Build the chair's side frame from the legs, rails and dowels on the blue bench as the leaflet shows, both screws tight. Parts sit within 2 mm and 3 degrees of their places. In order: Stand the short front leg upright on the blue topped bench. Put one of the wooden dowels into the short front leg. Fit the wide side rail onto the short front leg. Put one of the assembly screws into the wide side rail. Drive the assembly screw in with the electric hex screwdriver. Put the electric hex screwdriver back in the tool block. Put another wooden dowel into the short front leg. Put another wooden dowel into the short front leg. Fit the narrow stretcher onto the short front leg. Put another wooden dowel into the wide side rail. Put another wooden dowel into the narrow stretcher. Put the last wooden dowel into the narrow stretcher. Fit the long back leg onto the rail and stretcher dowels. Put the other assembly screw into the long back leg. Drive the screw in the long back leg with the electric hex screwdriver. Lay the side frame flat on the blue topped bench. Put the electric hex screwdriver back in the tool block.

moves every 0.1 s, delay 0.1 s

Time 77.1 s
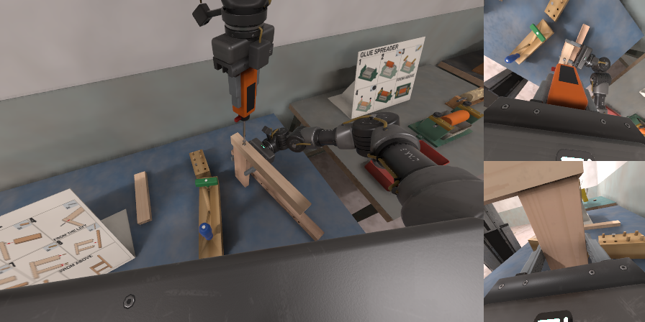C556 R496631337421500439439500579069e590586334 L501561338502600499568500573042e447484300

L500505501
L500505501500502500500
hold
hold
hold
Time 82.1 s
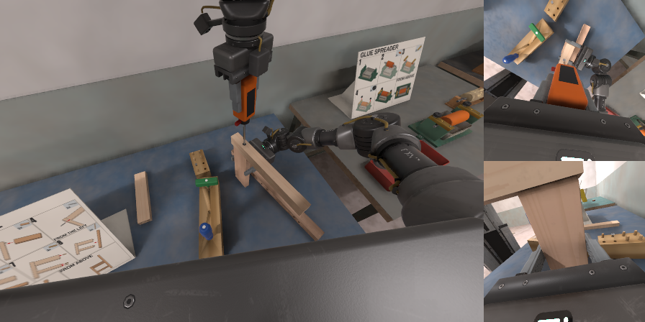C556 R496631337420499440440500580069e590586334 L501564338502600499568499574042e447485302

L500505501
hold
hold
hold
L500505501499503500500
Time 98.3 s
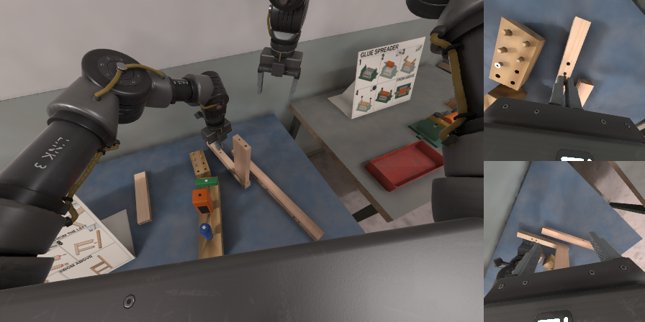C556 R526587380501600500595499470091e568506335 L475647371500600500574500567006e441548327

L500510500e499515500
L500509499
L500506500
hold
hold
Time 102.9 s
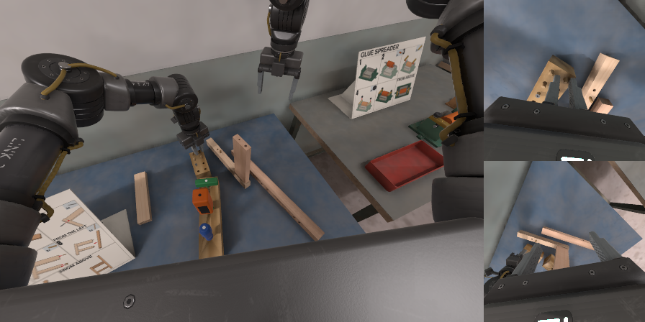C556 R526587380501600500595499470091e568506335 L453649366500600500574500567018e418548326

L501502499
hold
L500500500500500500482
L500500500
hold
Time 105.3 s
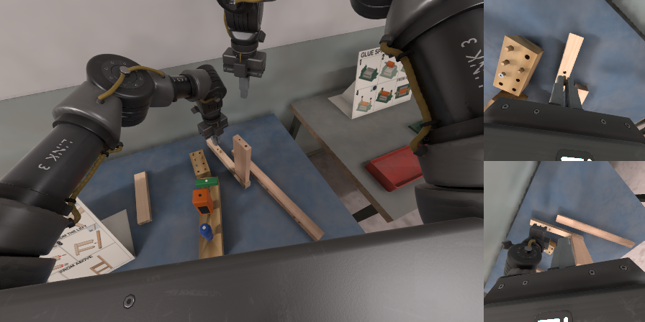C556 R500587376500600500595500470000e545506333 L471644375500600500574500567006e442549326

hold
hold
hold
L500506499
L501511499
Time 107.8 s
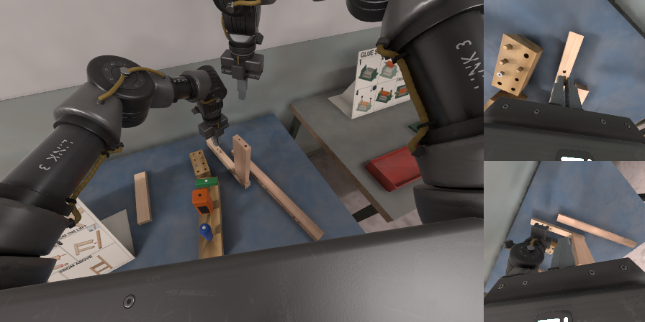C556 R499587376500600500595500470000e545507333 L472645375500600500574500567006e442550327

L500514500
L500512501
L500511500
L500509500
L500505500
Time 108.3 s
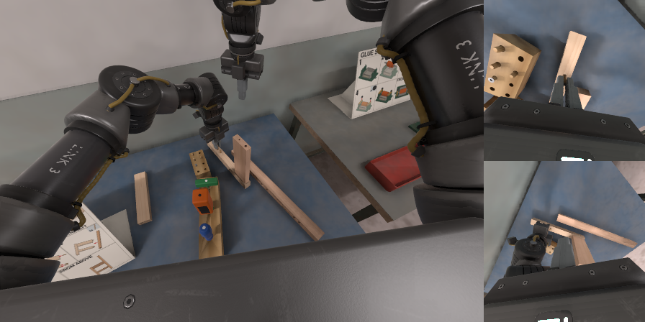C556 R499588376500600500595500470000e545507333 L472651375500600500574500567006e443554326

hold
hold
L500505500
L500508500
L500511500
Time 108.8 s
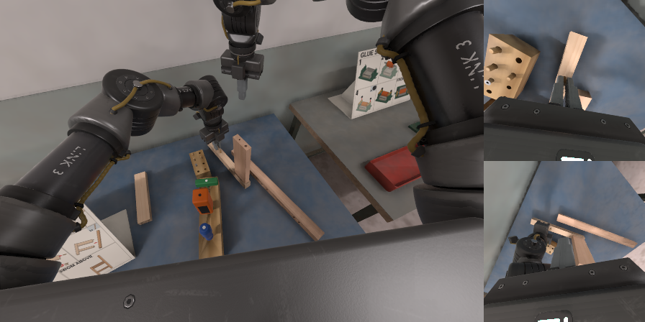C556 R499587376500600500595500470000e545507333 L472652376500600500574500567006e444556327

L500513500
L500514500
L500515500
L500515500
L500515500
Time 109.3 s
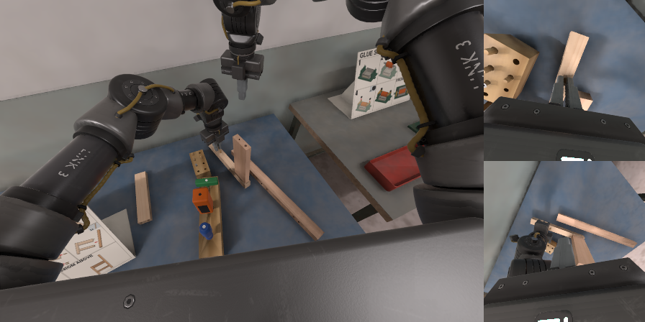C556 R499587377500600500595500470000e545507334 L471654376500600500574500567006e445558327

hold
hold
hold
L500506500
L500501499500500500510
L500499499500500500509
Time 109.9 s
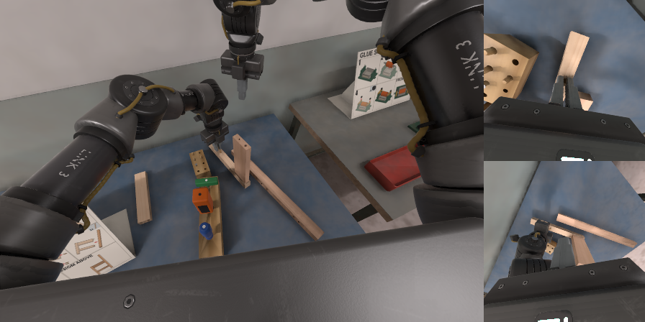C556 R499587376500600500595500470000e545507334 L471654376500600500574500567006e445558327

hold
hold
R501498499
R505496500 L500496500
R513492502 L499491499499499500540
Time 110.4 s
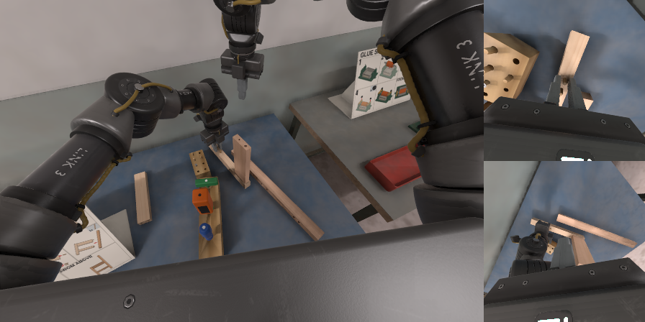C556 R499587376500600500595500470000e545507333 L471654375500600500574500567015e444557326

R529488504 L497479492498493499540e484488503
R546487506500499500500 L495470480495484499540
R554497506 L489465465492472499540
R553509506 L483465453489461499533e447475497
R538514505 L476468447487456500500e444470494
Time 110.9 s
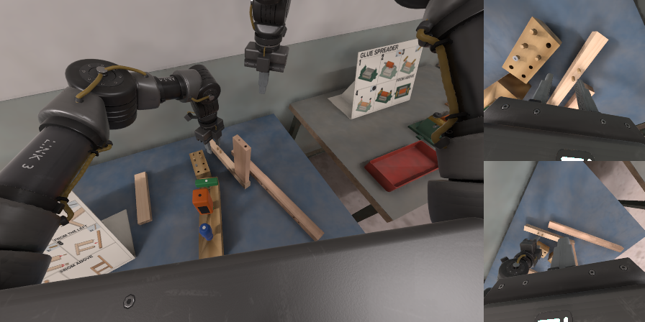C556 R518584379500600500596500470000e558503333 L468642365502600493553505585051e433551327

R521512503 L471471443485454502500e444473490
R508506501 L467475442483454503500e447478487
R502502500500500500500 L464479443482454505500e444483483
L460484445482454507500e447487480
L457489447481455509500e448497477
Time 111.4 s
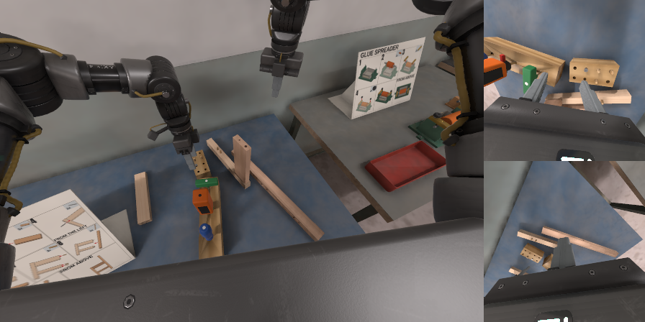C556 R527588380500600500596500471000e568504334 L453629338511596473477528593062e405538322

R500499500 L453493451480456511500e450497475
L450501454479457513500e453503474
L447508459479458515500e458510474
L446515466478460517500e465517478
L447524475477461518500e479517486
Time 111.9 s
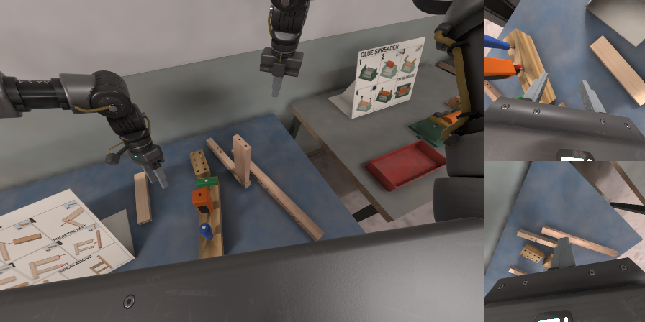C556 R527588380500600500596500471000e568505334 L429628316519587454416539538062e380538309

L448531484477462520500e491519495
L453537496478464522500e506527506
L460539504479468521500e519536515
L473531507484477516500e525529517
L484521506490486511500e522520514
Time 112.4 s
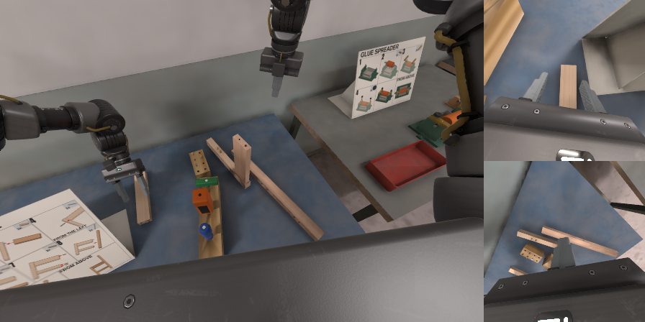C556 R527588380500600500596500470000e568505334 L406645311526573437405508470062e377551308

L494509503496494505500e511509508
Le503502502
L500500500
hold
hold
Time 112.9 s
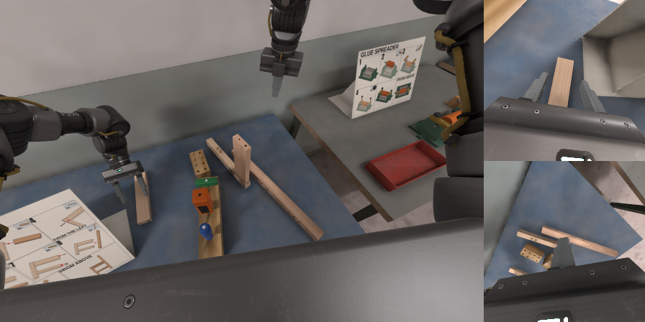C556 R527587380500600500596500470000e568505334 L403648313527570435408500462062e382556311

L501507500
L501515500
L501524500
L500528500
L501525500
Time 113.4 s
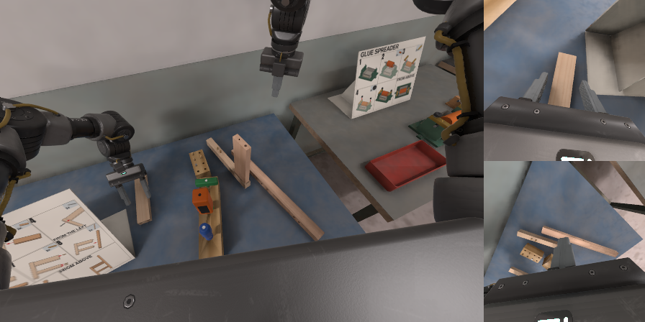C556 R527587380500600500596500470000e568505334 L403655313527570434408500462062e384560312

L500518500
L500509500
hold
hold
L500500500500500501460
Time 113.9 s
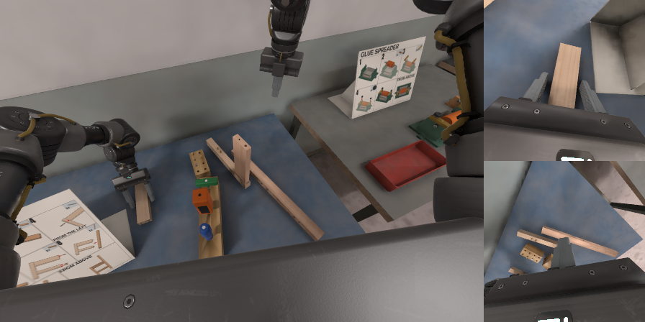C556 R527588380500600500596500470000e568505334 L403661313527570434407500462062e388566313

L500500500500500501460
L500500500500500500460
L500499500500500500460
L500499500500500500490
L500500500500500500490
L500500500500500500490
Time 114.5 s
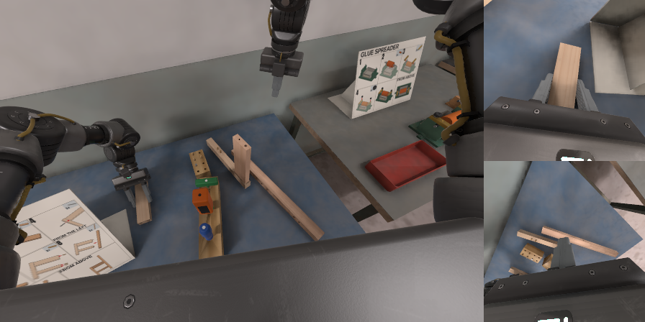C556 R527588380500600500596500470000e568505334 L403661313527571434407500462043e388566313

hold
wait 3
L500495500
L501490501501500499500
L507479505505501496500
L514468511509504492500
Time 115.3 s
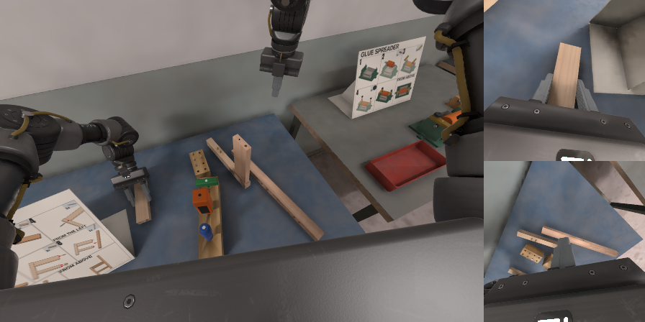C556 R527588380500600500596500470000e568505334 L403659313527571435407501462043e387565313

L525461521517507486500e472463485
L535461528524510482500e470464481
L541463533528512480500
L544463537531513481500
L545465539532514483500
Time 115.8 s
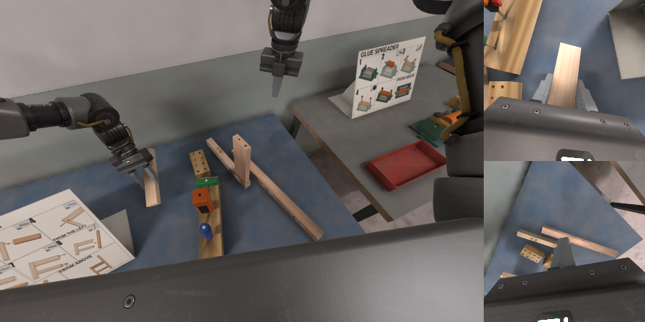C556 R527588380500600500596500470000e568505334 L419641325539582458408535484043e374549305

R499499500 L547467540533515485500
R495496499 L548470540533515487500e497490496
R487492498 L549472541534515489500e500490500
R471485496 L549476542535515492500
R455480494 L550479543536515495500
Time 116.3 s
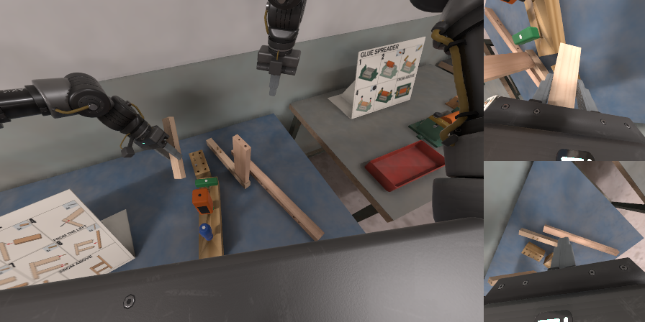C556 R523586380500600500596500470000e566504334 L442626345551586495420550533043e370543302

R443482493 L550485544536514497500
R437489492500501500500 L550492543536514499500
R436498492 L548503541535513501500e524514519
R438504492 L544511538533511503500
R441512493 L532518528525507503500
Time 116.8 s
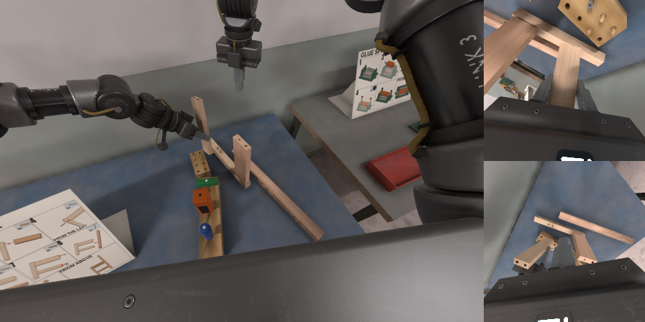C556 R494580376500600500595500470000e541504330 L466622367556577532435518573043e379546309

R446518493 L519520516516504503500
R460517494 L507515507508502501500
R476512496 L502509502
R491506499 L501504500
hold
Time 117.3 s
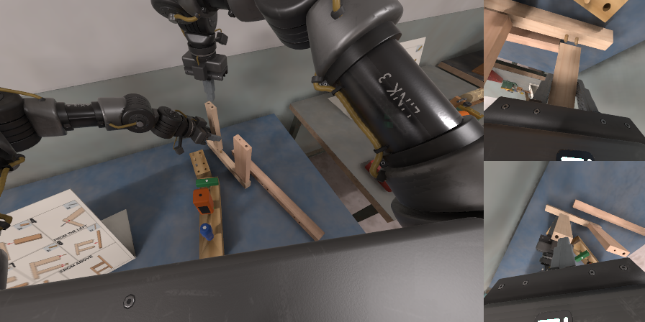C556 R474587373500600500595500470000e518513325 L474629373556571543439501579043e386554313

hold
R500500500
hold
hold
hold
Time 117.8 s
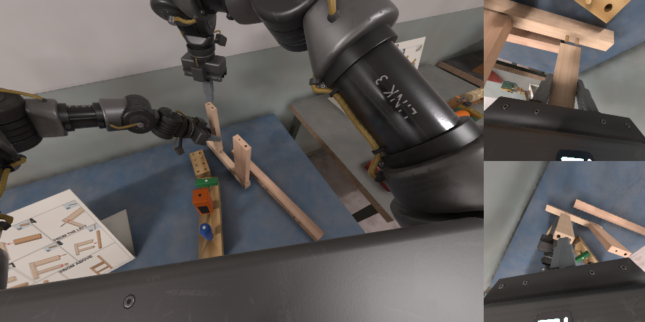C556 R473587373500600500595500470000e517514325 L474629373556571543439501579043e385555313

R501507500 L500503500501500501500
R500514500 L499506501
R499516500 L499508501
R499514501 L500507500
R500511500 L500506499
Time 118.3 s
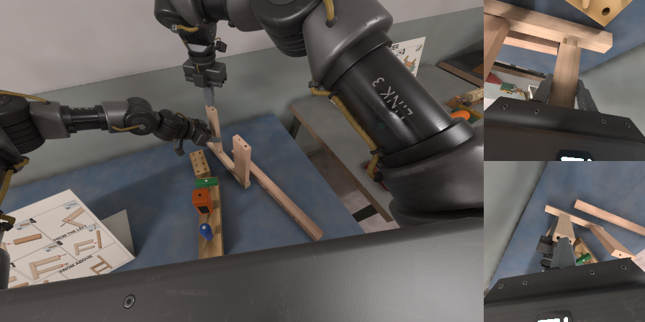C556 R473592373500600500595500470000e518516327 L473631373555571544439500579043e385556313

R501509499 L500505499
R501506499 L500505499
R501504500 L500505499
R500502500
hold
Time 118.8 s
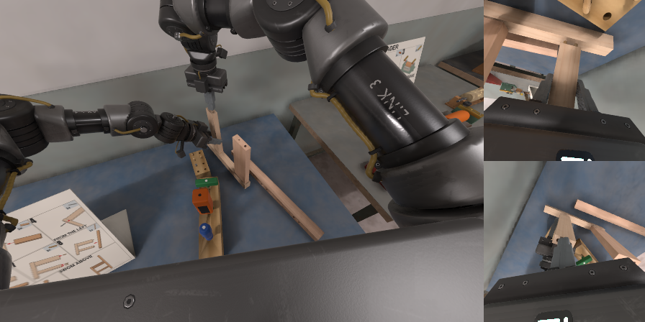C556 R473596373500600500595500470000e518519328 L473633373556570544438499579043e385558313

hold
hold
R500505501 L500507500499500501500
R500509501 L500511500
R500513501 L500514500499500502500
R500513501 L500516500e506504503
